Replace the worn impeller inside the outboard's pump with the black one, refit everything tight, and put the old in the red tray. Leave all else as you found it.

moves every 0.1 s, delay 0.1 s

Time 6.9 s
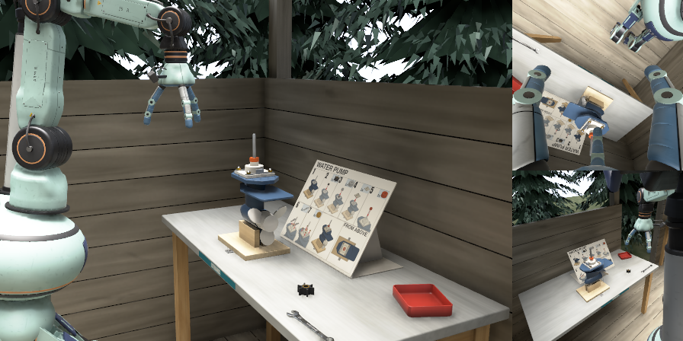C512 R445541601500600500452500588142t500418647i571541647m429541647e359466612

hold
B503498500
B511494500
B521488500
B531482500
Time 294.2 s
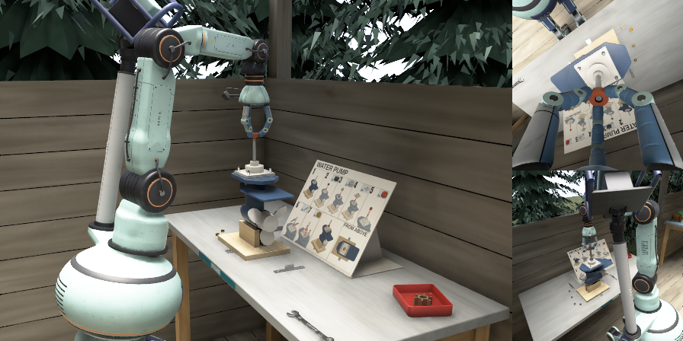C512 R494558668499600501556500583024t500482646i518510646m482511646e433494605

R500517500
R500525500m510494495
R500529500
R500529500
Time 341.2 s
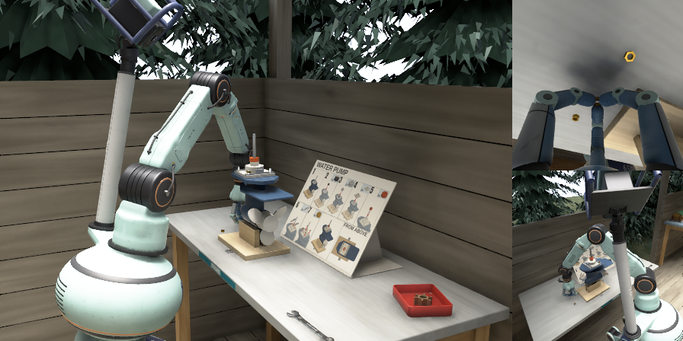C512 R483646716500600500536500407008t500488631i510506631m489506631e461523658

R514449506
R516445505
R519443503
R521443499
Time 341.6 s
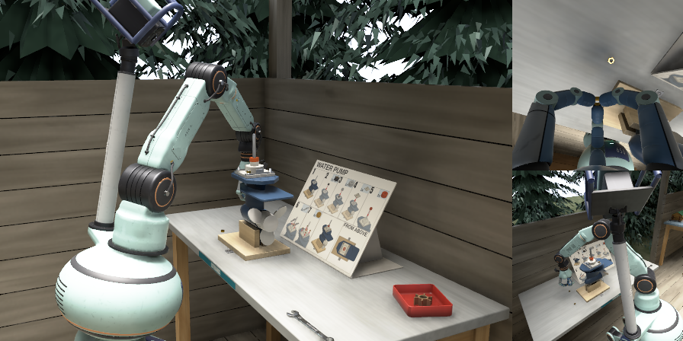C512 R489624718500600500536500407008t500488631i510506631m489506631e459516651

R523442495
R524447488
R527448481
R528454472
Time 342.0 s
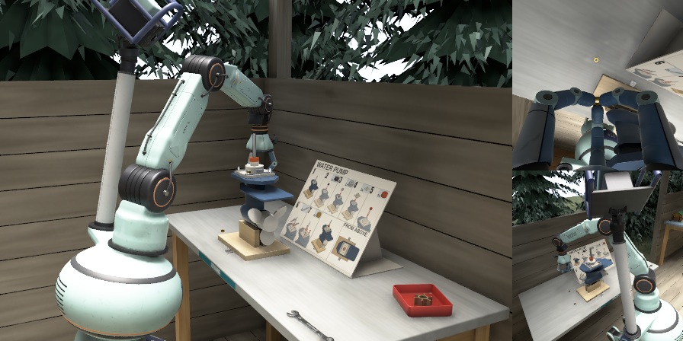C512 R500599715500600500536500407008t500488631i510505631m489506631e458511644

R527462463
R524473454
R520481446
R511490441
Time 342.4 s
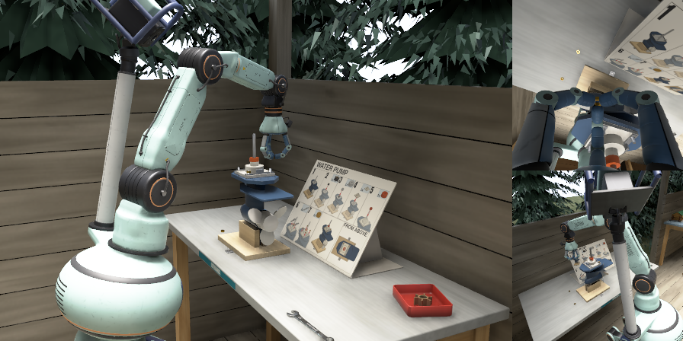C512 R511584697500600500536500407008t500488631i510505631m489506631e457506633

R501496441
R492500444
R486501452
R485501464
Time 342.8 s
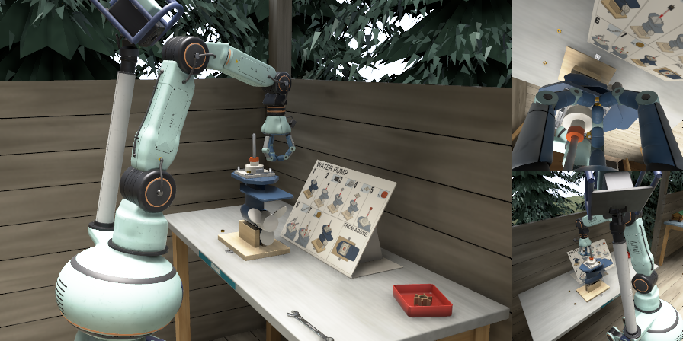C512 R511582673500600501536500407008t500488631i510506631m489506631e448498619

R487500477
R493500490
R498500497
hold
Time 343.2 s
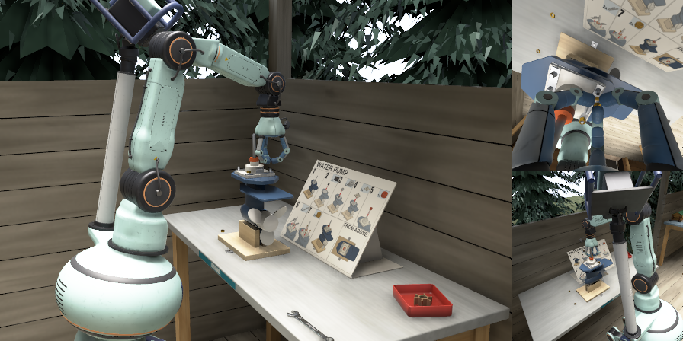C512 R507582664501600500536500407008t500488631i510506631m489506631e441496612

hold
hold
R501505500
R502509500
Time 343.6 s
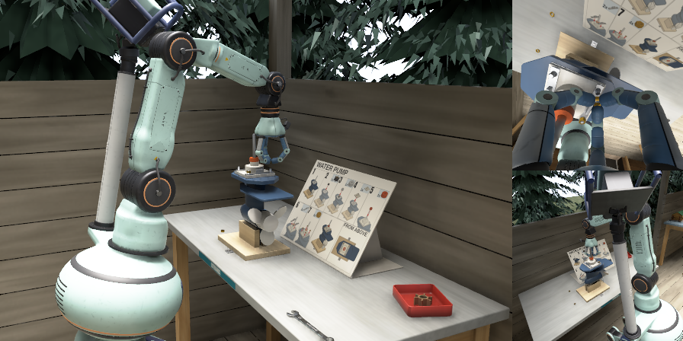C512 R507583664500600500536499407008t500488631i510506631m489506631e441496612

R501508500
R500505500
R500503500
R500503500
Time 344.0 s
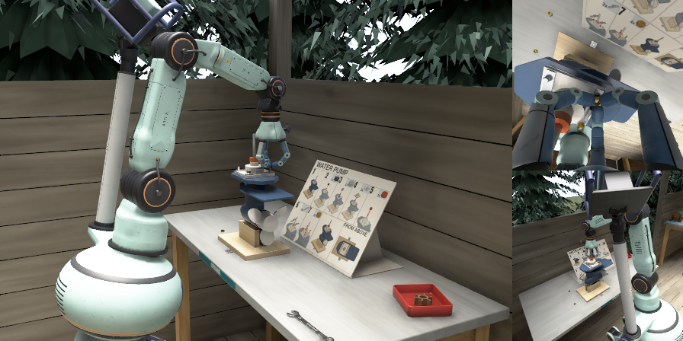C512 R507586664500600500536499407008t500488631i510506631m489506631e442496613

R500503500
R500503500
R500504500
R500505500
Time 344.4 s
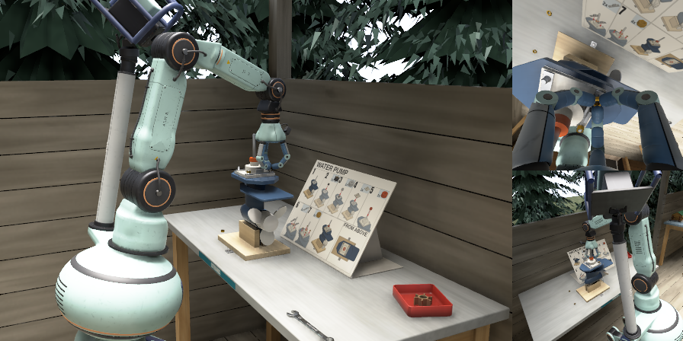C512 R507587664500600500536499407008t500488631i510506631m489506631e442496613

R500504500
hold
Ri494496496m508495494
hold
Rt500503498i495497497m506496496
Rt500501499i498499499m502499499
Rt500499500i501501500m499501500
Rt500497500i503502500m497502500
Rt500495500i504503500m496502500
